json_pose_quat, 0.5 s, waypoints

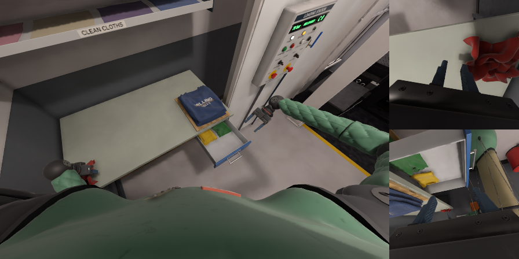R 620 -392 914, -37 60 -71, -85 -53 0, 80. L 312 598 887, 18 2 -98, -17 98 -1, 30. Base. Head 0 58. Camera 126 -4 1665, 53 0 -85, 0 -100 0
{"right": {"position": [0.620, -0.392, 0.914], "rotation": [0.185, -0.808, 0.449, 0.334], "gripper": 0.080}, "left": {"position": [0.312, 0.598, 0.887], "rotation": [0.089, -0.087, 0.992, 0.001], "gripper": 0.030}, "base": [0.000, 0.000, 0.000], "head": [-0.002, 1.013]}

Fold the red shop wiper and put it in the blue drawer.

{"left": {"position": [0.278, 0.608, 0.885], "rotation": [0.071, -0.103, 0.992, 0.007]}, "head": [-0.003, 1.010]}
